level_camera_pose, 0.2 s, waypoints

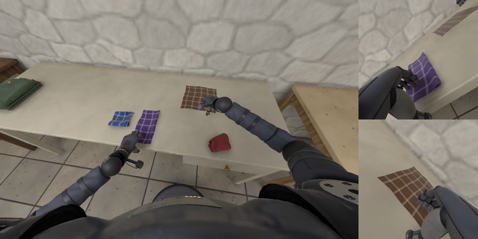R 167 579 488, -2 99 14, -13 -14 98, 59, tips 15 9 124, 21 84 126, 4 84 125, -13 84 122, -28 87 109. L -226 636 281, 5 94 35, -14 35 -93, 67, tips 15 -5 125, 21 -87 126, 4 -86 125, -13 -86 122, -27 -89 109. Base. Head -5 55. Camera 1453, 0 82 57, 100 0 0
R542645372498599514487486598059t500500500i500500500m500500500r500500500l500500500 L444659320505594535486535407067t500500500i500500500m500500500r500500500l500500500 B500500500 E500500

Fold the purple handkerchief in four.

R542645372498599515487485598059i500499500m500499500 L444662320505594534486535407064t500498500i500502500m500502500r500499500l500501500 E502500
